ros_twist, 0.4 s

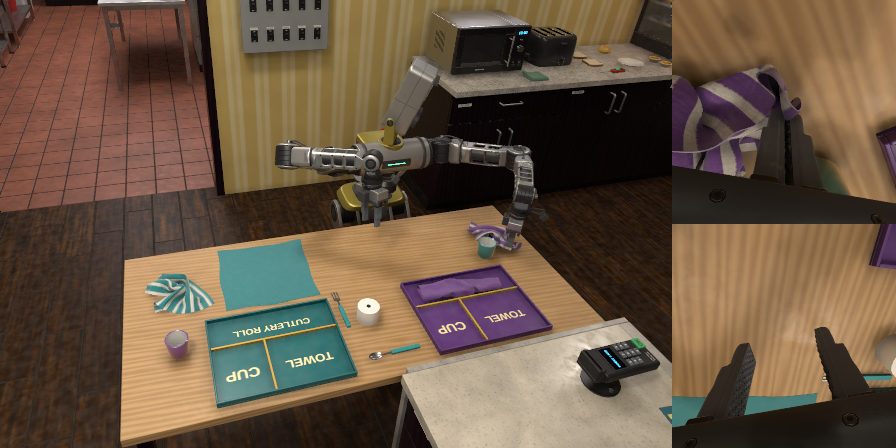R 398 -211 172, 17 0 -98, 93 33 16, 51. L 494 298 47, 0 1 -100, 75 -66 0, 2. Base. Camera 1708 -798 1178, -77 27 -58, 30 95 4

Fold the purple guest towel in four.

right_twist: {linear: {x: 0.000, y: 0.000, z: 0.000}, angular: {x: 0.00, y: 0.00, z: 0.00}}
right_gripper: {position: 0.051}
left_twist: {linear: {x: -0.035, y: 0.022, z: 0.106}, angular: {x: -0.02, y: 0.00, z: 0.21}}
left_gripper: {position: 0.003}
cmd_vel: {linear: {x: 0.000, y: 0.000}, angular: {z: 0.000}}
